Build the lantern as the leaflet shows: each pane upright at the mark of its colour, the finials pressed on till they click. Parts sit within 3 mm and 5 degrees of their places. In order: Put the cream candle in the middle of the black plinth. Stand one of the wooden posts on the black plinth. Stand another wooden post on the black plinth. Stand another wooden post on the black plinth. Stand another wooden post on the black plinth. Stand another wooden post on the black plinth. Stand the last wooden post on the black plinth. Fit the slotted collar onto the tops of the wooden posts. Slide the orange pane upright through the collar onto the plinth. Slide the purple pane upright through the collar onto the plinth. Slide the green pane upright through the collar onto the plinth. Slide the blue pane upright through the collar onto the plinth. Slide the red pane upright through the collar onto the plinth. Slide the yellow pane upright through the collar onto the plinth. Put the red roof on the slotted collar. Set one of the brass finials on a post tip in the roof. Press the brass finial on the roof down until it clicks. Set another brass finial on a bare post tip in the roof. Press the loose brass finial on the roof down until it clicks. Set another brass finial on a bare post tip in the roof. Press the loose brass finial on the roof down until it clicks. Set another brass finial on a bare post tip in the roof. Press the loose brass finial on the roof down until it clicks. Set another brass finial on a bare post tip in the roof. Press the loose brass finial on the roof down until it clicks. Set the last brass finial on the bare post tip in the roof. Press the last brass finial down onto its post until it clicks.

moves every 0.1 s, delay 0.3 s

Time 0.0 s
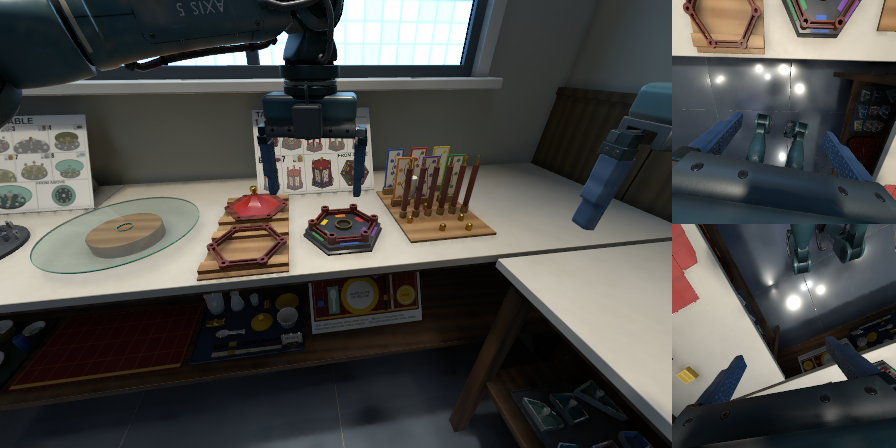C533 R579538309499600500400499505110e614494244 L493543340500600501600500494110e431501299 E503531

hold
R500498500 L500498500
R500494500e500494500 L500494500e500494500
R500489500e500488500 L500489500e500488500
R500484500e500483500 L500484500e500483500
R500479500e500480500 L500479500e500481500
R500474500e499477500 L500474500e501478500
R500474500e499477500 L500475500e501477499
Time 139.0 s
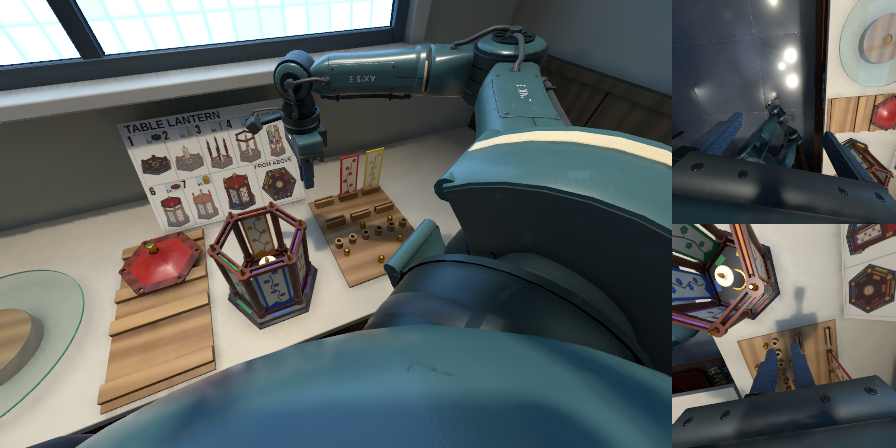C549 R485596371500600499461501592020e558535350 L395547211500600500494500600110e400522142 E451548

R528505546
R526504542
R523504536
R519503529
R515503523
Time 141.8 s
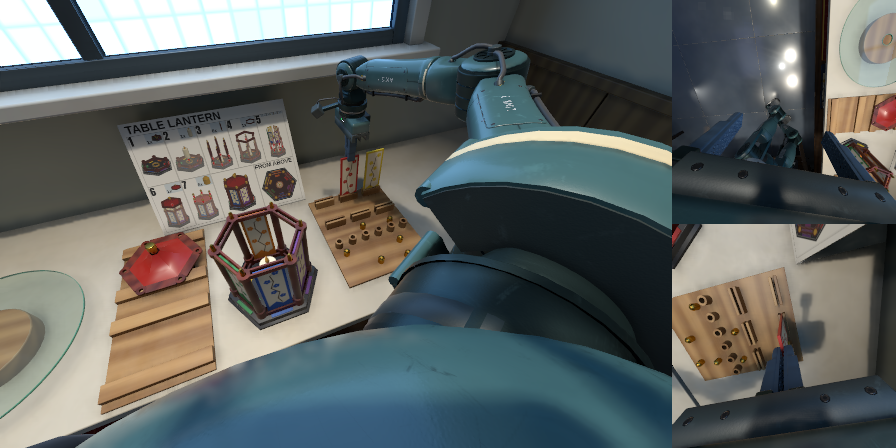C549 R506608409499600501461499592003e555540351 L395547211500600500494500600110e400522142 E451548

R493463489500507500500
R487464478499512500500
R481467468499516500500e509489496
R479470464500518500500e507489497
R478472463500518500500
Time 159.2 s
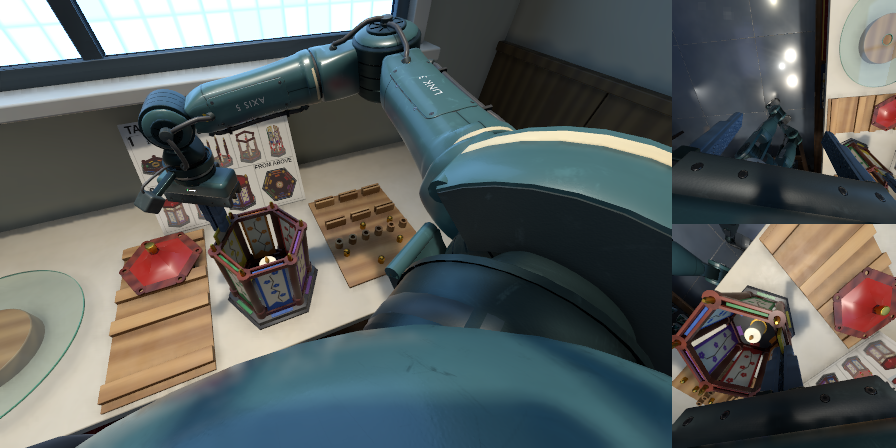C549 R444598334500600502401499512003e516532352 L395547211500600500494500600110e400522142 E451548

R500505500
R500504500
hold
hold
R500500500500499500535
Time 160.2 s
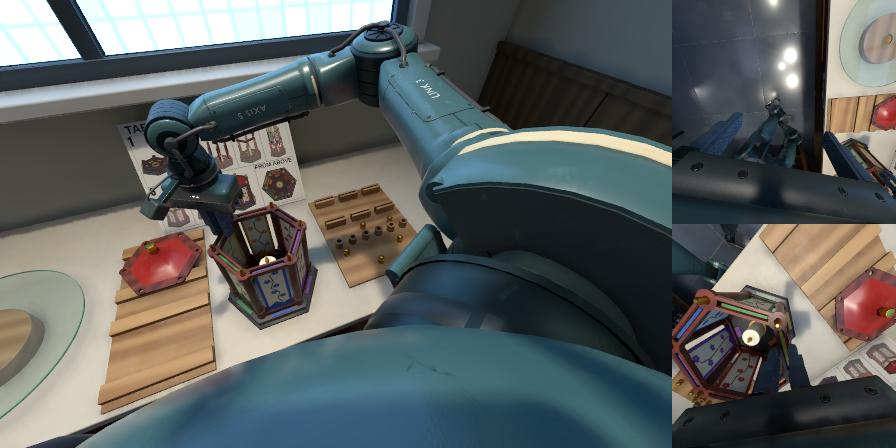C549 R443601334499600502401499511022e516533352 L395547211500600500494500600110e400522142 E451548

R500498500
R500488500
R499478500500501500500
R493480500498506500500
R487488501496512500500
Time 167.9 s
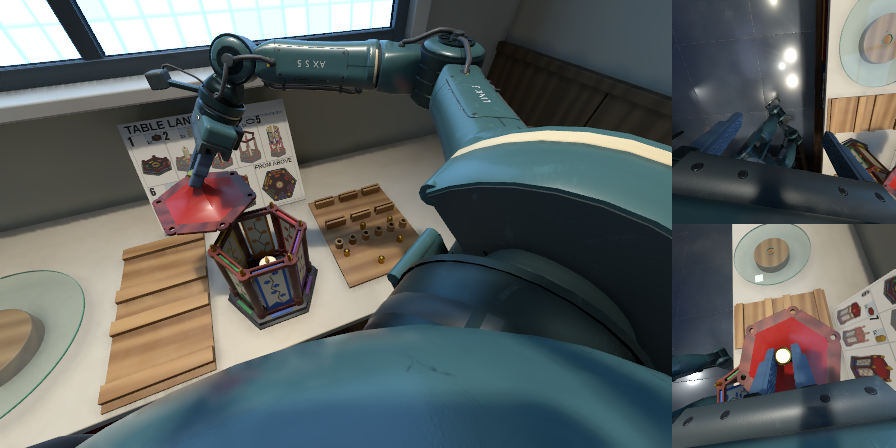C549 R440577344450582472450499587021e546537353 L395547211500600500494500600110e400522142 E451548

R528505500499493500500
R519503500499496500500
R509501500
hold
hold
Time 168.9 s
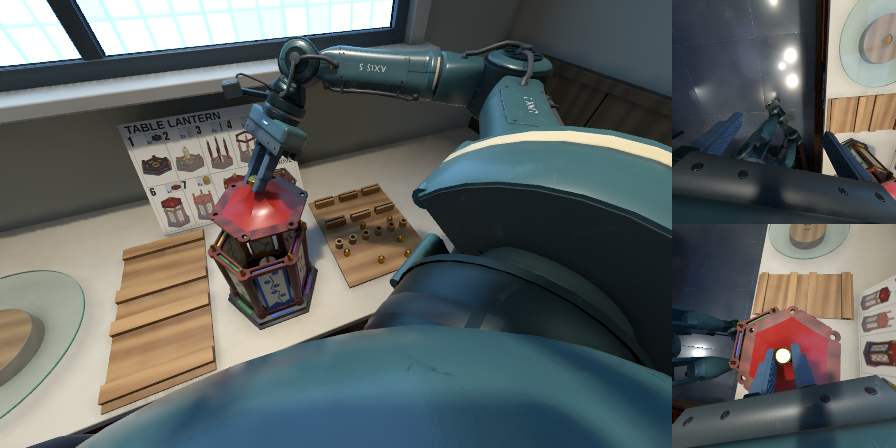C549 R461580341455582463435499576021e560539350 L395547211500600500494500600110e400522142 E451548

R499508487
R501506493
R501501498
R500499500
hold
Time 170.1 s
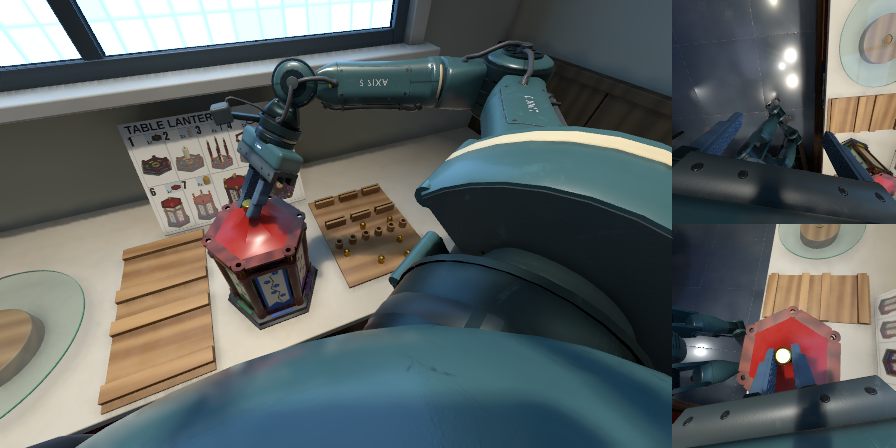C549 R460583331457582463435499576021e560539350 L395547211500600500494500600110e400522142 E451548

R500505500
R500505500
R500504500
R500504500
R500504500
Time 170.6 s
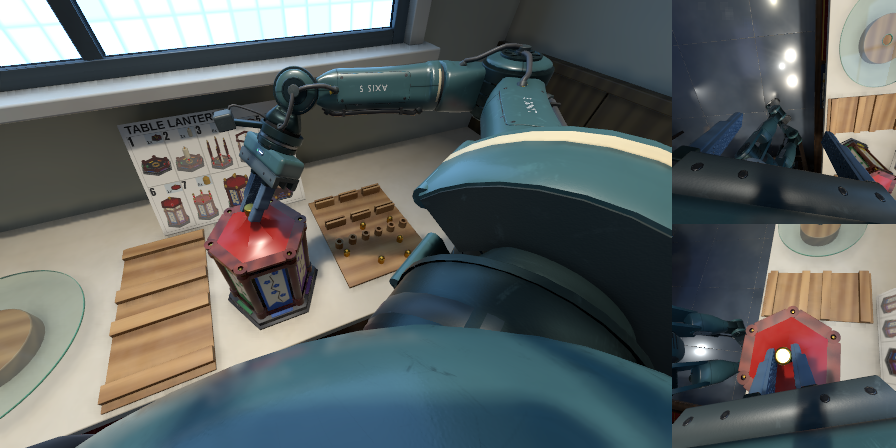C549 R461586331457582463435499576021e560539350 L395547211500600500494500600110e400522142 E451548

R500505500
R500505500
R501504500
hold
hold
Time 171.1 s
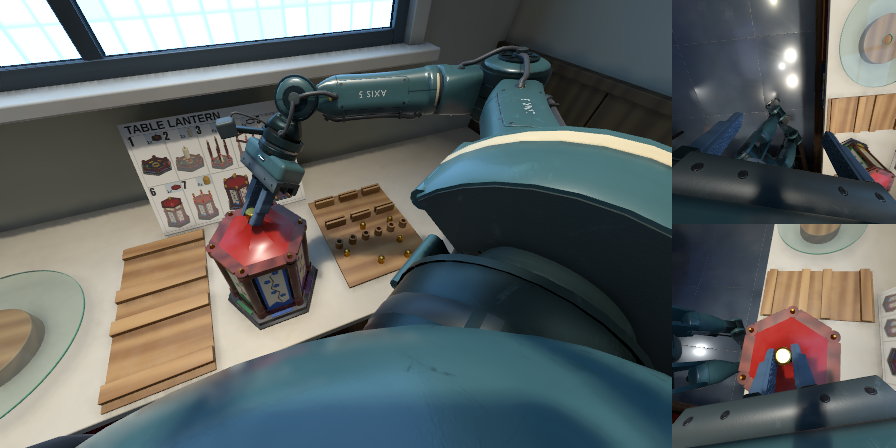C549 R460589331457582463435499576021e560540350 L395547211500600500494500600110e400522142 E451548

R500500500
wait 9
R500500500500500500517
hold
hold
hold
R500497500
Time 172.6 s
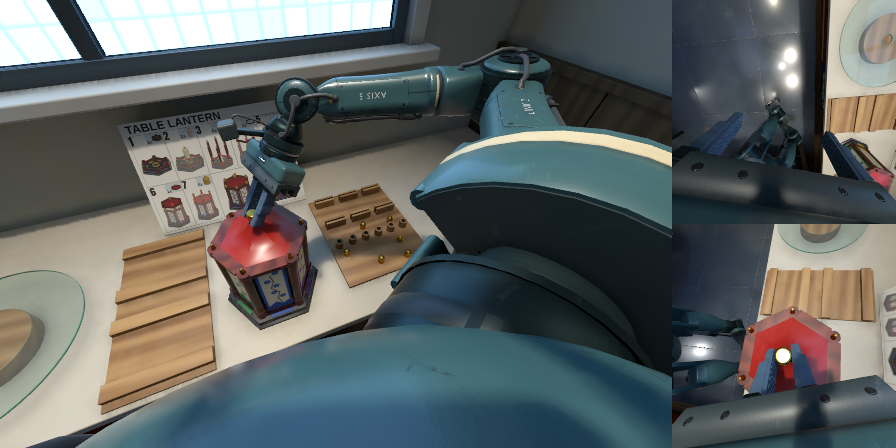C549 R461589331456582463435499576029e560540350 L395547211500600500494500600110e400522142 E451548

R500487500
R501478501501501500500
R506478504501506499500
R512484508502510497500
R518495512502513496500
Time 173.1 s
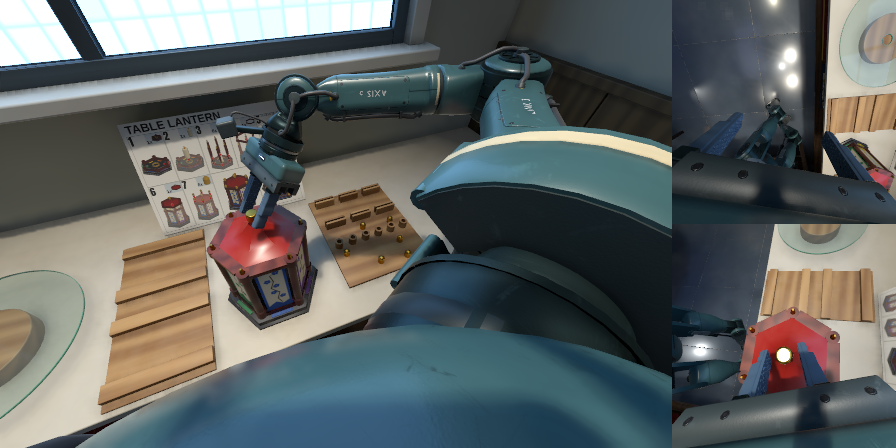C549 R461585331456582463435499576038e561539349 L395547211500600500494500600110e400522142 E451548

R520503513502514496500
R520509513502515496500
R520510512502515496500
R519511511502515495500
R518510511501514495500
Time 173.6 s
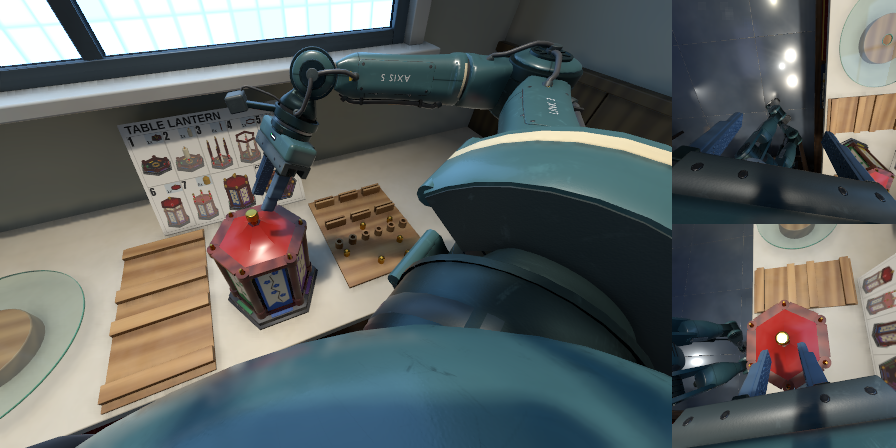C549 R468581336455586476452499588038e570538345 L395547211500600500494500600110e400522142 E451548

R518510511501514495500
R518510511501515495500
R518510510501515495500
R517510510501515495500
R517511509500514495500
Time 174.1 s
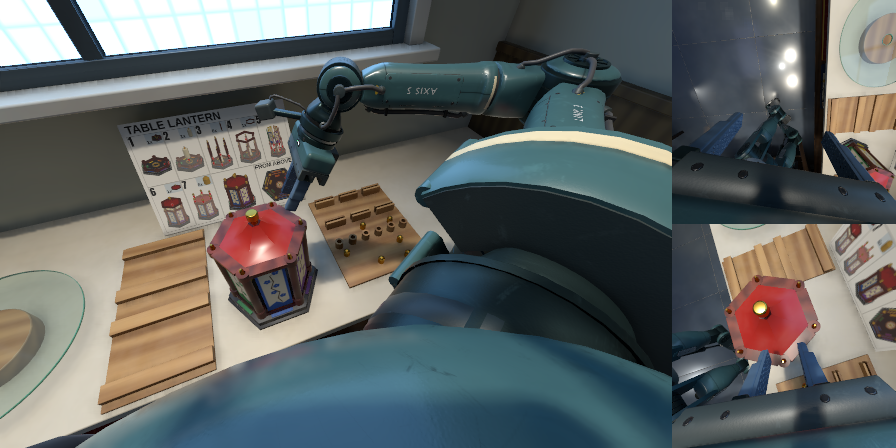C549 R478587342457590490477500597038e578539341 L395547211500600500494500600110e400522142 E451548

R516512509500514495500
R516513509500515495500
R515513508500515495500
R514514507499514496500
R513514507499514496500
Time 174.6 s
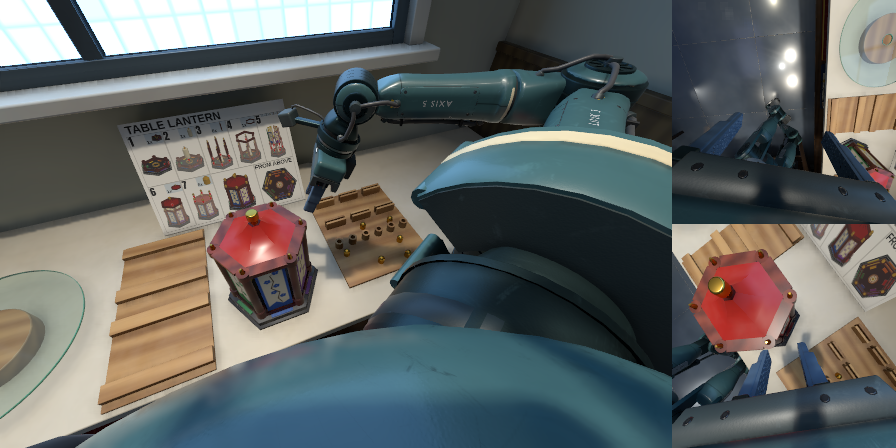C549 R487593348464593502504500600038e582539337 L395547211500600500494500600110e400522142 E451548

R513515507499515495500
R512516506499515495500
R511517505498515496500
R510518505498515496500
R510518505498515496500
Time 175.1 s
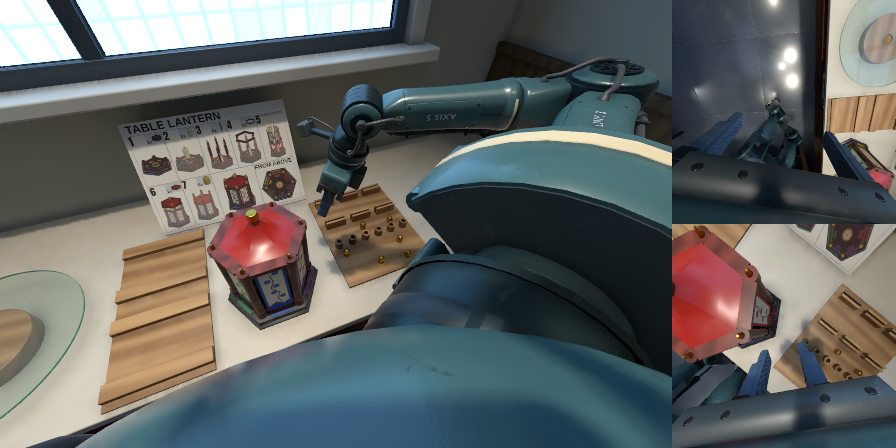C549 R494600352473596509531500595038e583539337 L395547211500600500494500600110e400522142 E451548

R509518504498514496500
R508519503497514496500
R508520503497515496500
R507520503497515496500
R506520502497514497500
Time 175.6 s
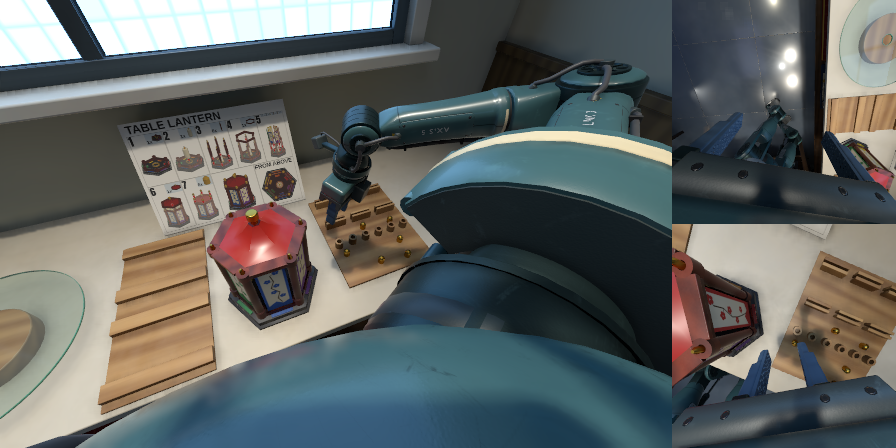C549 R499610354483598510556501583038e581540338 L395547211500600500494500600110e400522142 E451548

R506521501497514497500
R506522501497515497500
R504522501497515497500
R504522501497515497500
R503524500496514498500
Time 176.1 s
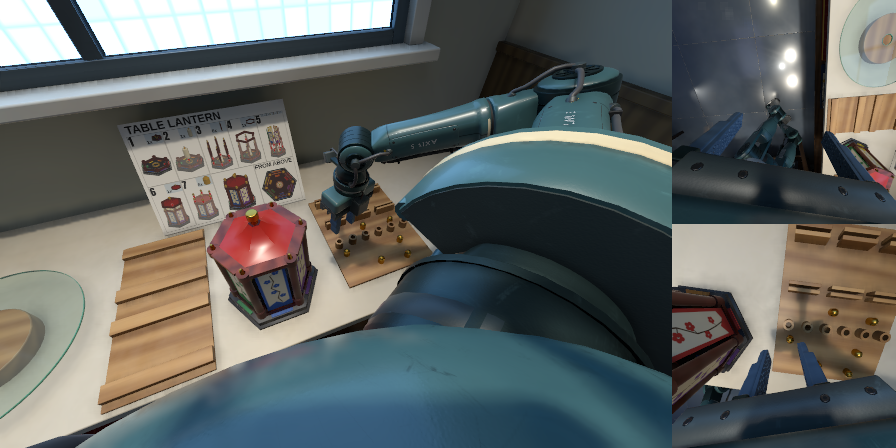C549 R502621355492599508576501565038e577542341 L395547211500600500494500600110e400522142 E451548

R503525500496514498500e488503508
R502523500496513498500
R501519500497511499500
R501512499
R501504500500502500500
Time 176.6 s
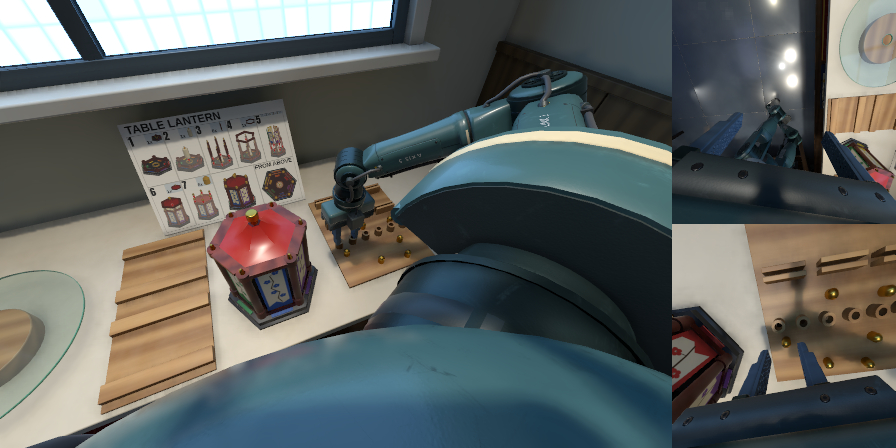C549 R504634356498600502591501542038e571544345 L395547211500600500494500600110e400522142 E451548

hold
hold
R501508497500500500494
R501515495
R502518496
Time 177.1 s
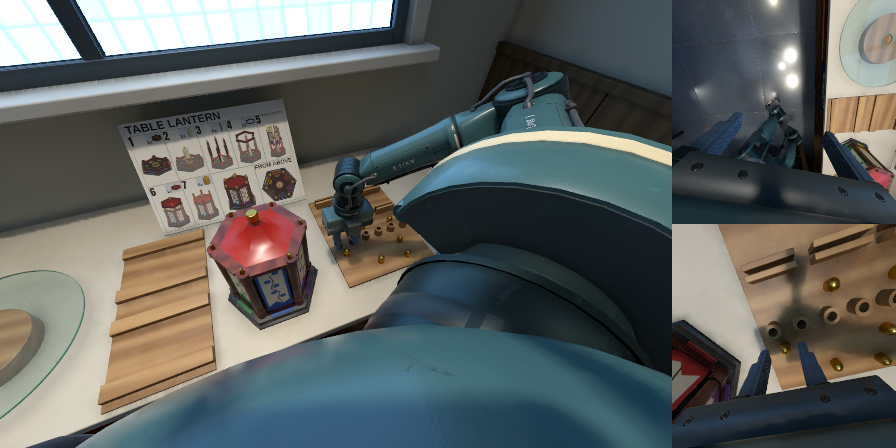C549 R504638356499600500594501535038e570545345 L395547211500600500494500600110e400522142 E451548

R500514499501500500500
R500508500
R500503500
hold
hold
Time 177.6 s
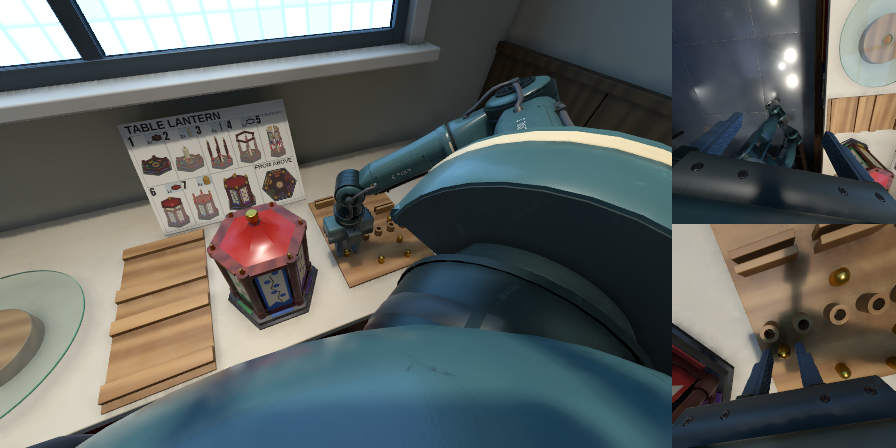C549 R504645354499600500594501534032e567547346 L395547211500600500494500600110e400522142 E451548

R500499500500500500468
hold
hold
hold
R500498500
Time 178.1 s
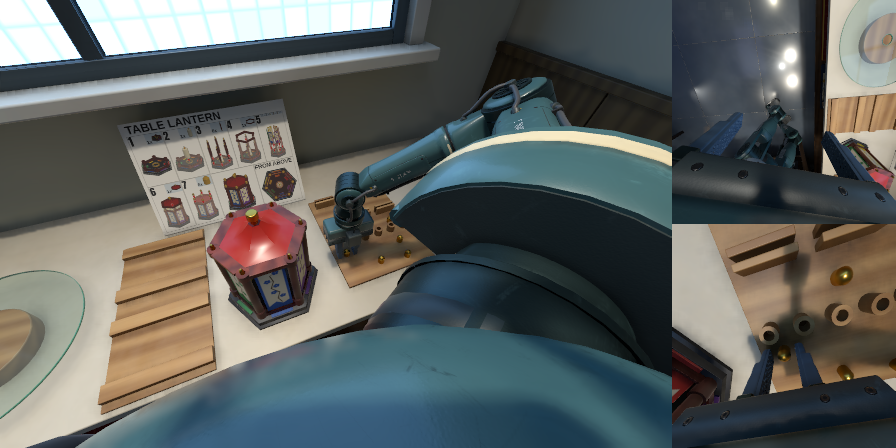C549 R504645354499600500594501534022e567547346 L395547211500600500494500600110e400522142 E451548

R500489500
R499477500
R498464500500497500500
R497456497499493500500
R494450494499490500500
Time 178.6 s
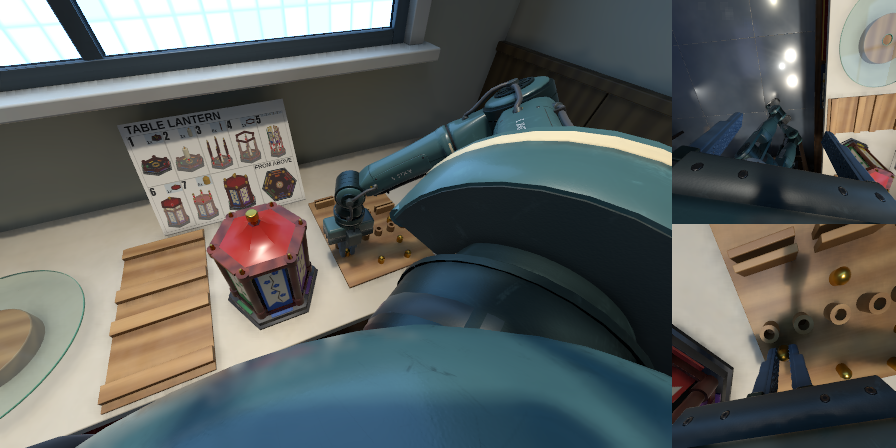C549 R504642354499600501594501534015e569546345 L395547211500600500494500600110e400522142 E451548

R491448490500489500500
R488449485500488499500
R484451480499487499500
R480455475499487500500
R476459470500487500500
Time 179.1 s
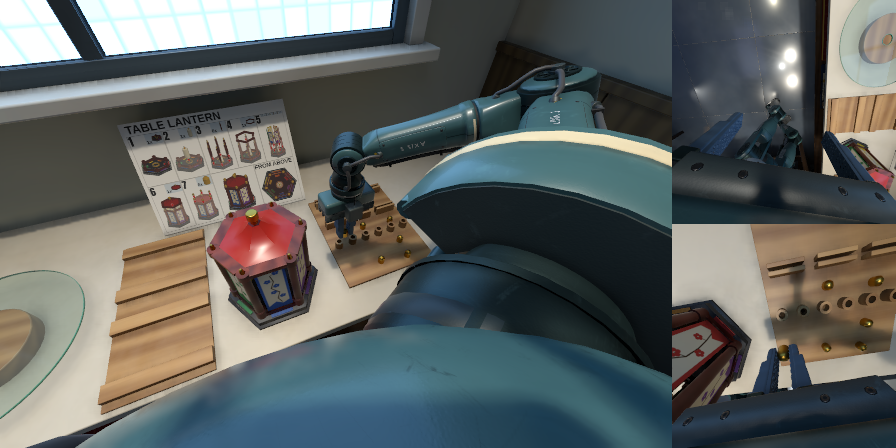C549 R502617351498600501588501548015e575541342 L395547211500600500494500600110e400522142 E451548

R473464465500486500500e473492515 Le500500500
R471468463499486500500
R470471462499488500500
R471475463499489500500
R475486467500491500500
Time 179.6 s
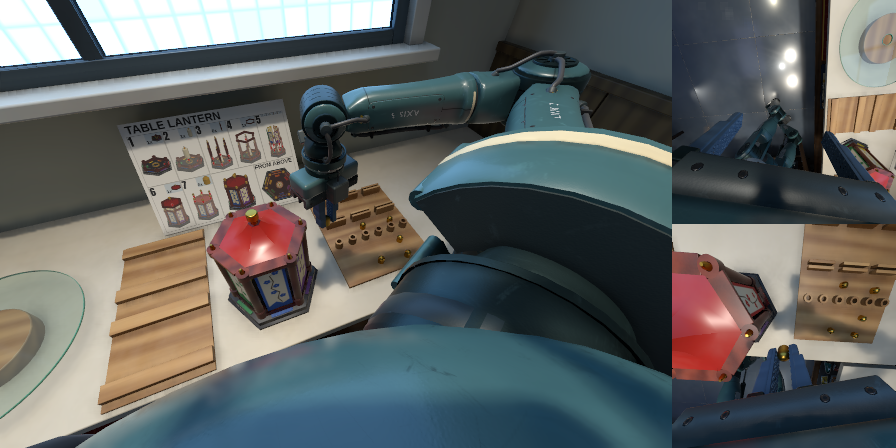C549 R491595336499600501573500568015e564538348 L395547211500600500494500600110e400522142 E451548

R480498473500493500500
R489510484500496500500
R496516495e493502501
R500513499
hold
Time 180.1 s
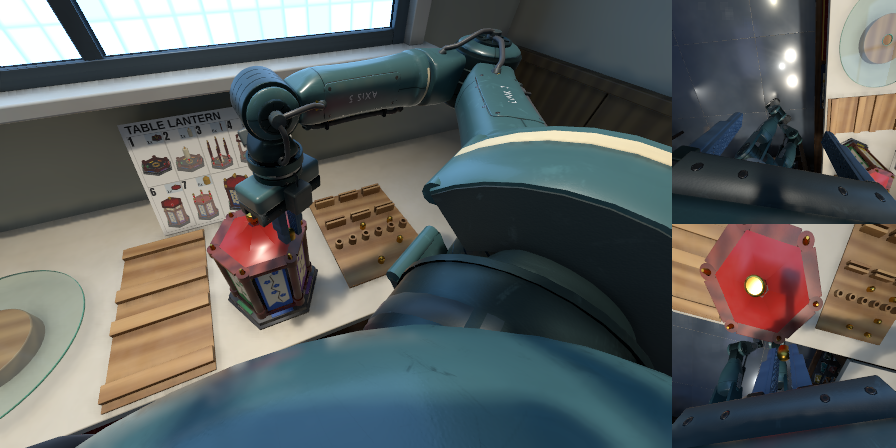C549 R479588319499600501560499580015e546536353 L395547211500600500494500600110e400522142 E451548

hold
hold
R501501502
R501502504
R501504503
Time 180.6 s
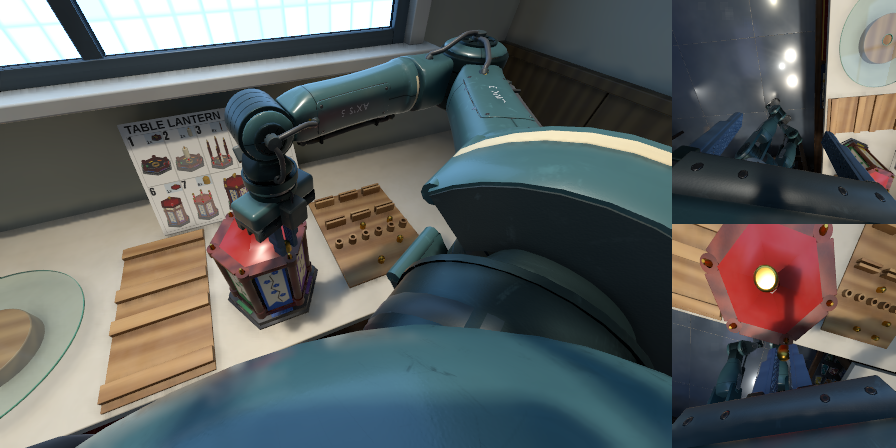C549 R478591318499600501560500580015e546536353 L395547211500600500494500600110e400522142 E451548

R500505501
R500505500
R500505500
R500505500
R500505500
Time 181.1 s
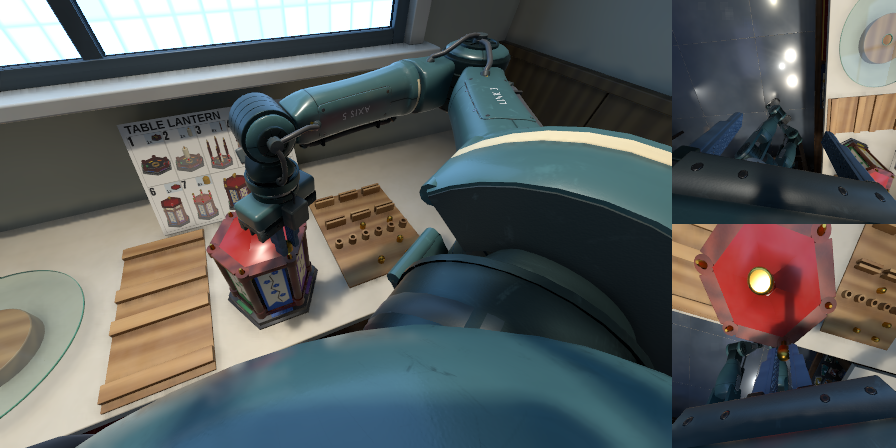C549 R479593319499600501560500580015e546537353 L395547211500600500494500600110e400522142 E451548

R500505500
R500505500
R500505500
R500505500
R500505500
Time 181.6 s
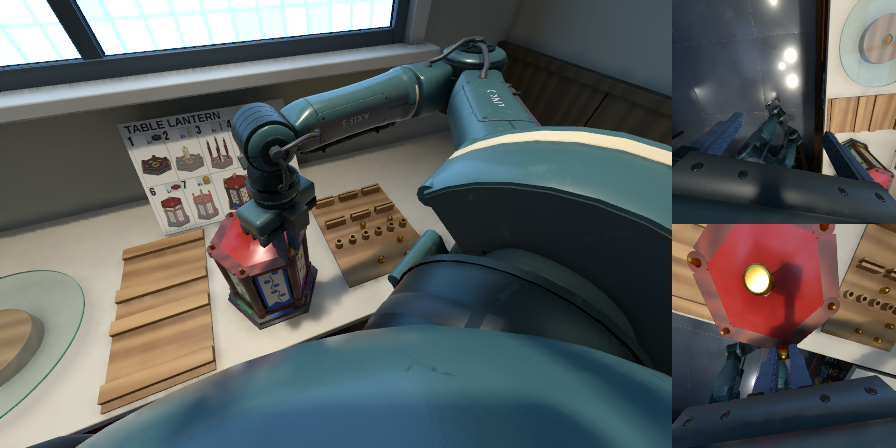C549 R479596319499600501560500580015e546538353 L395547211500600500494500600110e400522142 E451548

R500505500
R501504500
hold
R500500500
hold
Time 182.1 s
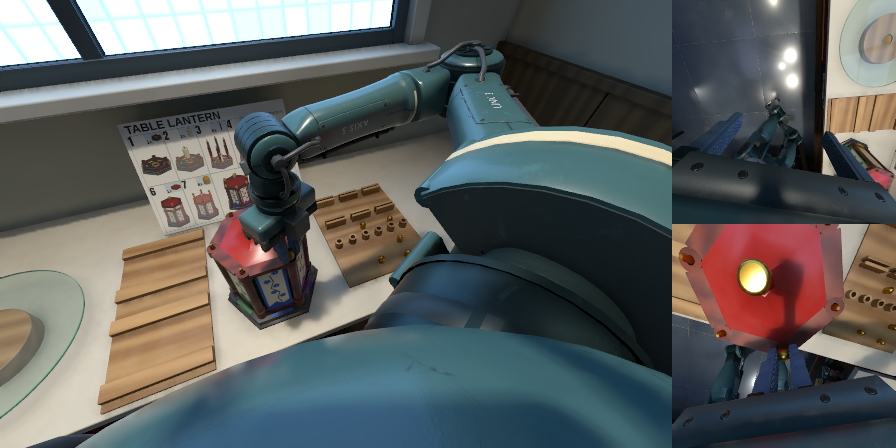C549 R479598319499600501560500580015e546539353 L395547211500600500494500600110e400522142 E451548

hold
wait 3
R500500500500500500510
hold
hold
hold
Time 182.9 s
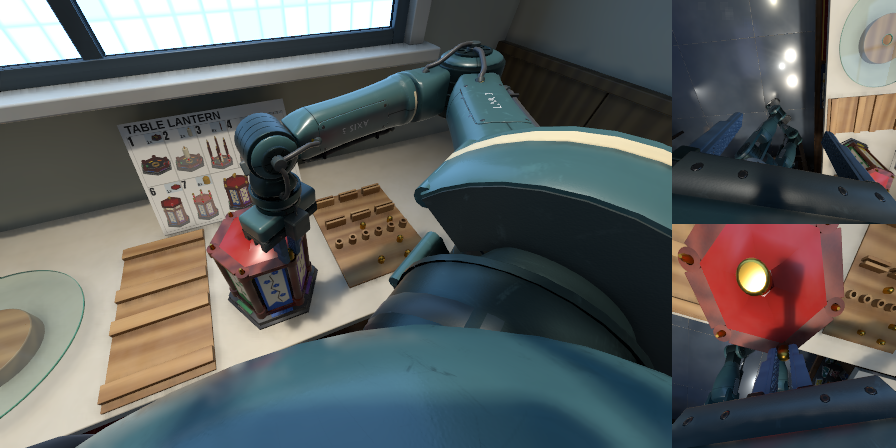C549 R479598319499600501560500580020e546539353 L395547211500600500494500600110e400522142 E451548

hold
R500495500
R501490500
R502487503
R504489505
R506493507
R506498508
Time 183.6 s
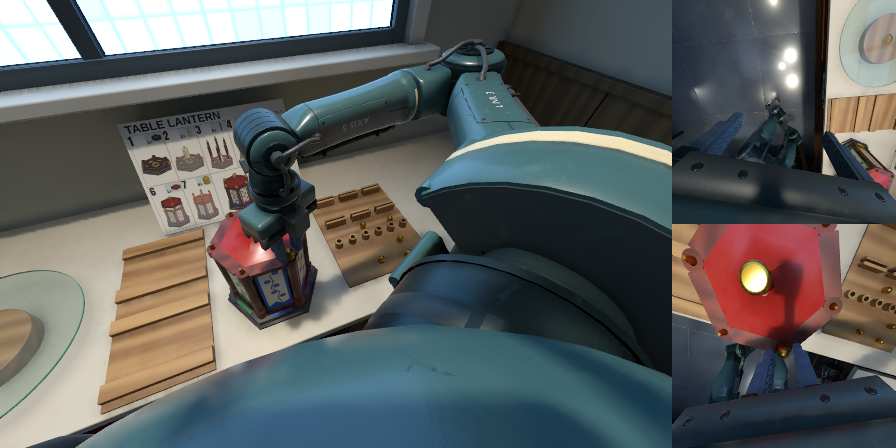C549 R479596319499600501560500580025e547538353 L395547211500600500494500600110e400522142 E451548

R504502506
R502506503
R500507500
R500507500
R501509500
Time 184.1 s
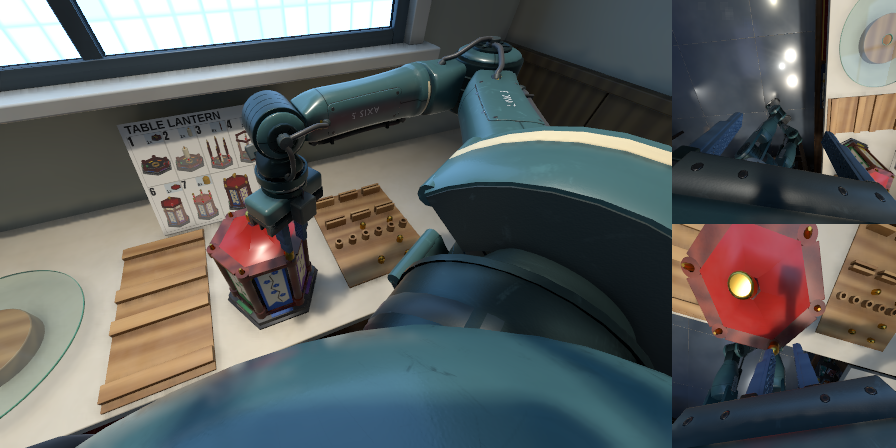C549 R481594323499600501560500580025e551538352 L395547211500600500494500600110e400522142 E451548

R501511500
hold
hold
R502500501500500499507
R504491502
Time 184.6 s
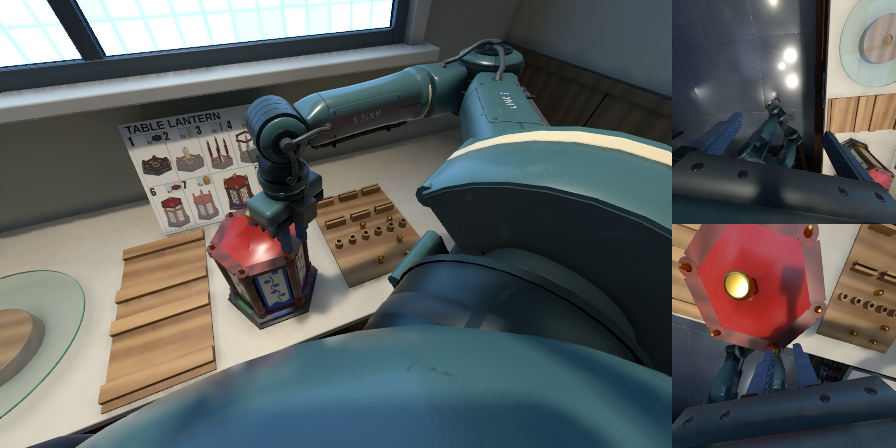C549 R481595323498600501560501580025e551538353 L395547211500600500494500600110e400522143 E451548

R513491508500500499500
R526498515
R535513520
R538523522500501500500
R539528523
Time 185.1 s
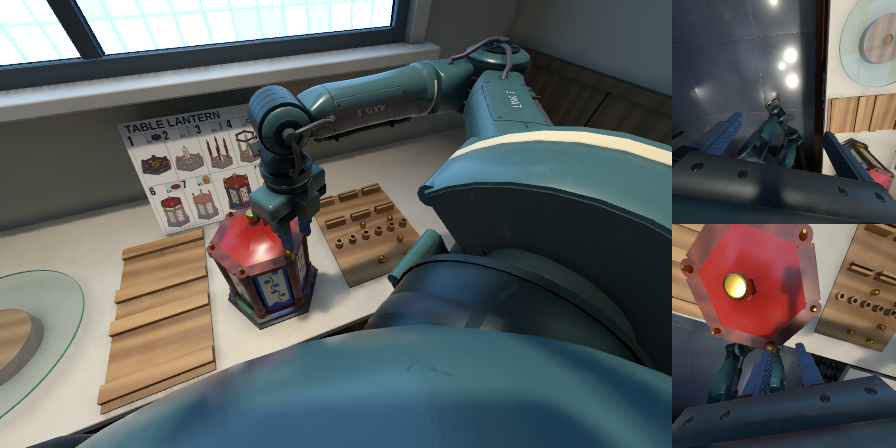C549 R485592325499600500560501580032e559538350 L395547211500600500494500600110e400522142 E451548

R539529523501501500500
R539530522501501499500
R538530522
R536532521500502500500
R534535519
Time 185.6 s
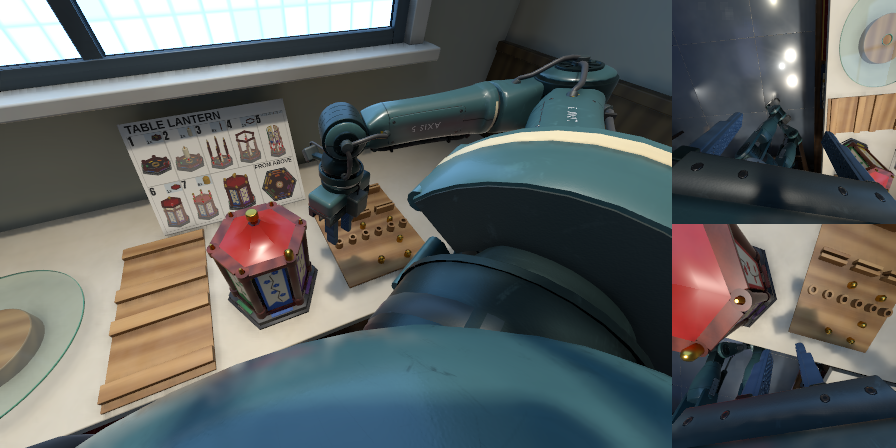C549 R504605337499600500561501579032e582540338 L395547211500600500494500600110e400522142 E451548

R531537517501501500500e511499490
R527537515e505501495
R519535511e500502501
R513532508500501500500e495502506
R507526504e492502507
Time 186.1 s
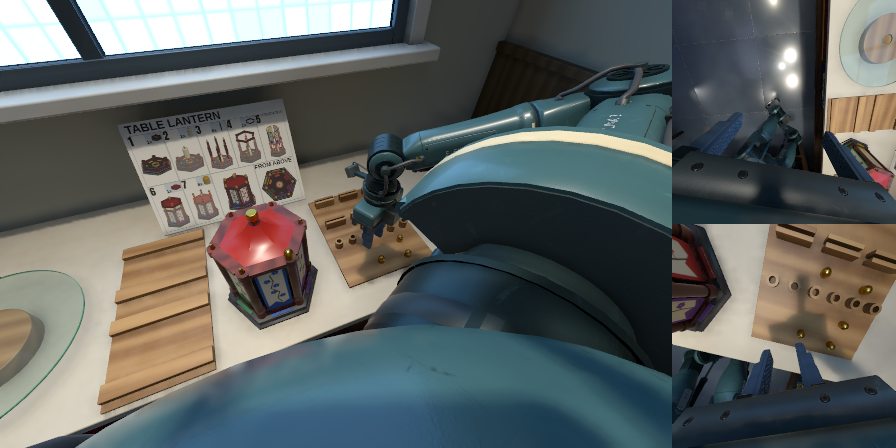C549 R521624347499600500563501578032e590538330 L395547211500600500494500600110e400522142 E451548

R504520502e492502507
R502512501e495502504
Re498501501
hold
hold
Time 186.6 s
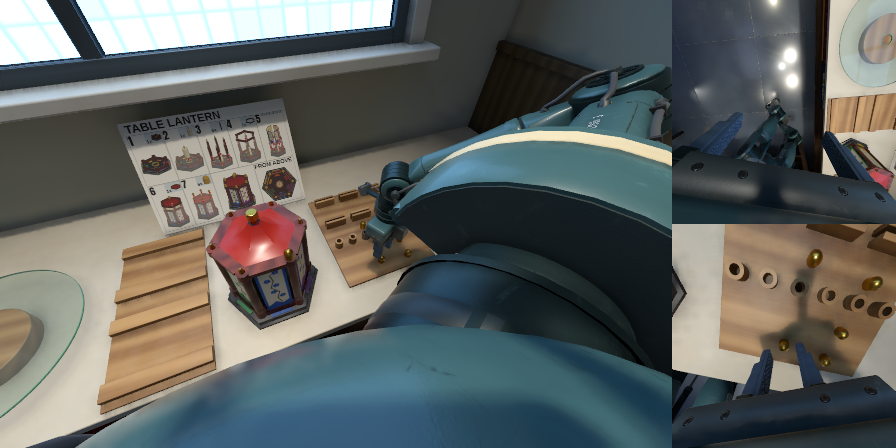C549 R526638350499600500564501577032e587540333 L395547211500600500494500600110e400522142 E451548

R499507497
R499514496500501500500
R500516497
R500513499
R500508499
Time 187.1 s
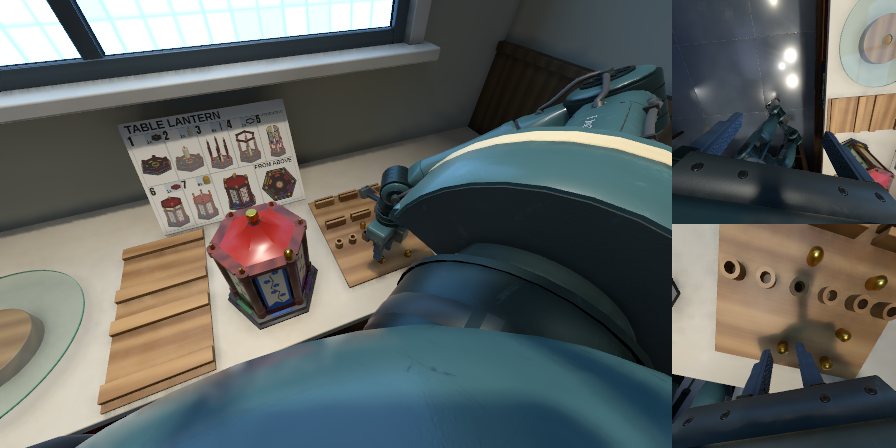C549 R526640350498600500564501577032e585540335 L395547211500600500494500600110e400522142 E451548

hold
hold
hold
R500500500501500500468
hold
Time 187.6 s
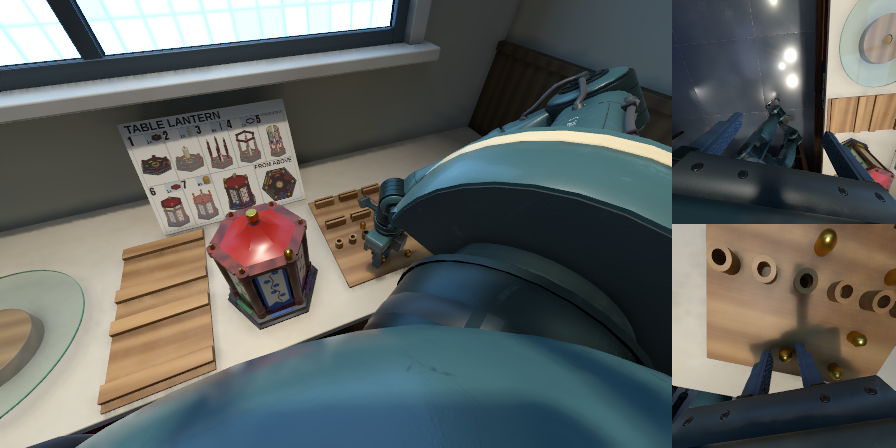C549 R526645349498600500564501576032e583541336 L395547211500600500494500600110e400522142 E451548

hold
hold
hold
hold
R500494500
R500483500
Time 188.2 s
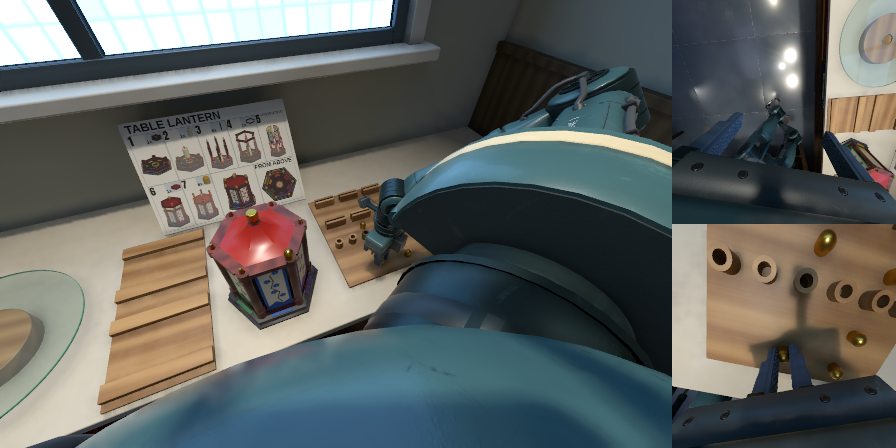C549 R526645349498600501564500576016e584541336 L395547211500600500494500600110e400522142 E451548

R496472500499498500500
R489465499499495500500
R481461497500492499500
R472459495500490499500
R466460494500488500500
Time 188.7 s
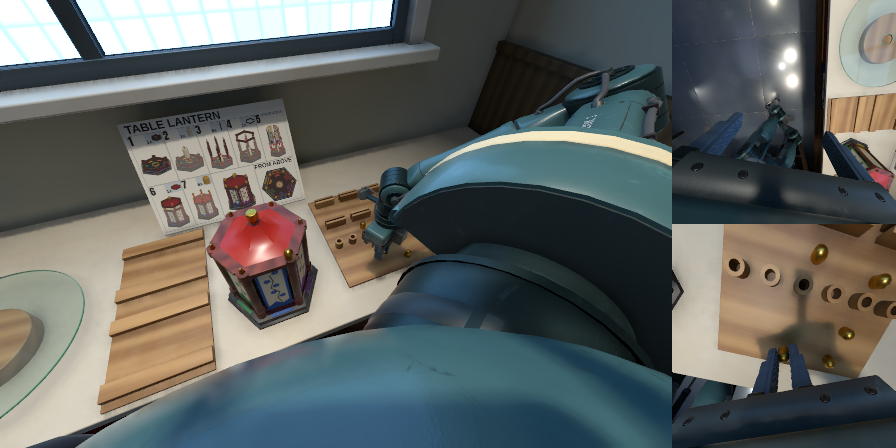C549 R524635349498600500562501579015e587539333 L395547211500600500494500600110e400522142 E451548

R464460494500487500500
R463461494499487500500
R463461494499487500500
R463461494500486500500
R464460493500486500500e469495520 Le500500500
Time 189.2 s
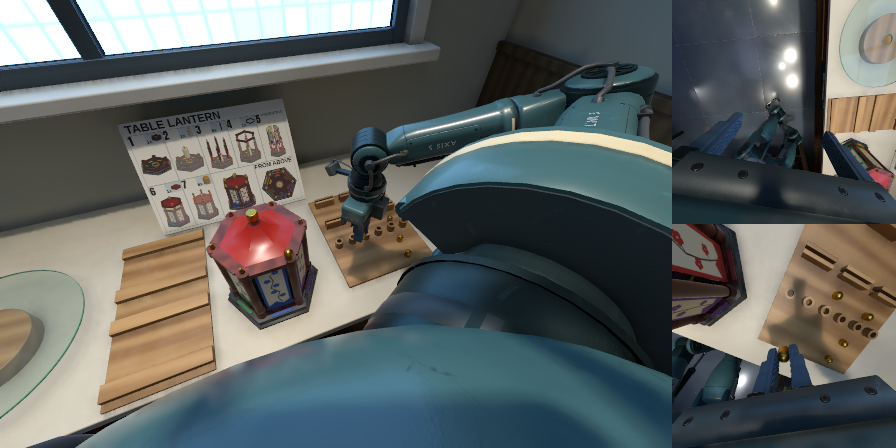C549 R508613346499600501543500590015e582540337 L395547211500600500494500600110e400522142 E451548

R464461493500487500500
R464462495500488500500
R467472494499490500500
R471483495500492500500
R480498496500495500500
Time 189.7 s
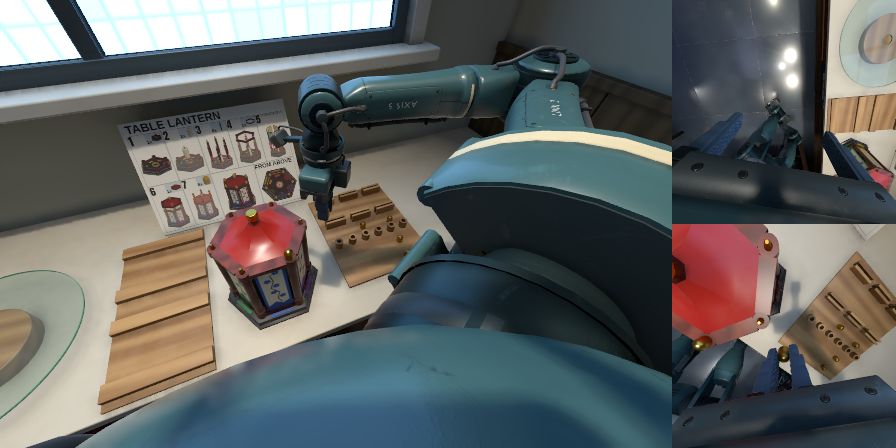C549 R490592342500600501520499598015e565538348 L395547211500600500494500600110e400522142 E451548

R491511499
R498514500
R501508500
hold
hold
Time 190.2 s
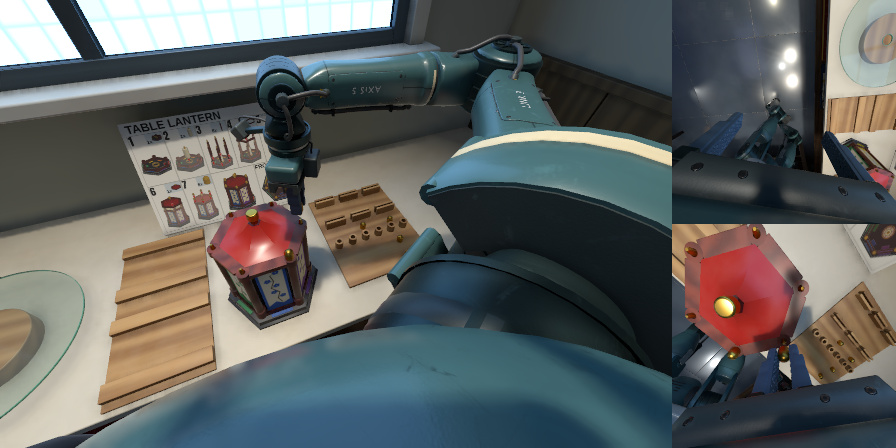C549 R481591340500600501512499599015e556538351 L395547211500600500494500600110e400522142 E451548

hold
R500501500
R500502500
R500504499
R500505499499499501500
R500505500
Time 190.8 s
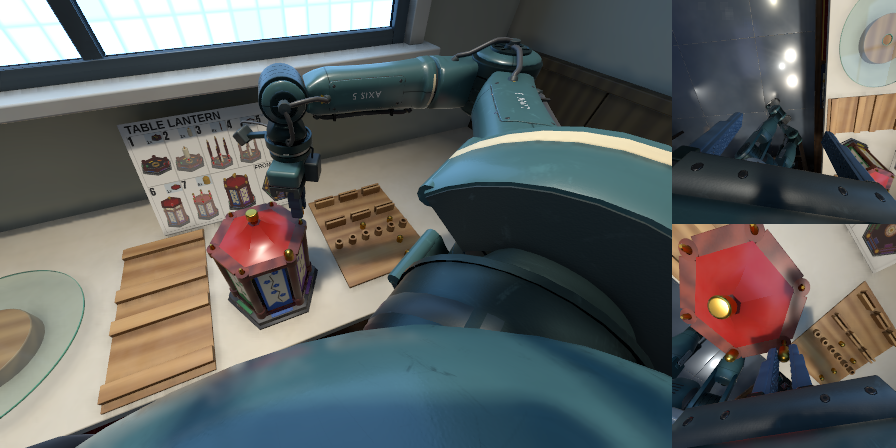C549 R481592340500600501512499599015e556538351 L395547211500600500494500600110e400522142 E451548

R500505500500500500500
R500505500
R500505500
R500505500
R500505500
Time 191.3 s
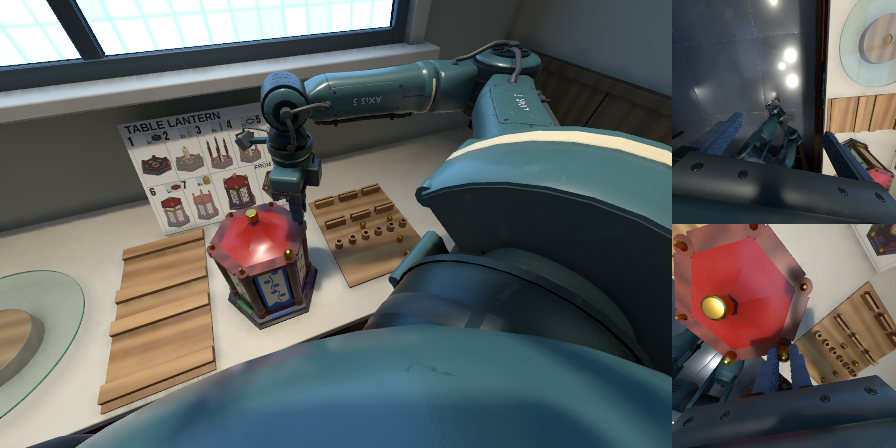C549 R481595340499600500512500599015e556539351 L395547211500600500494500600110e400522142 E451548

R500505500
R500505500
R500505500
R500505500
hold
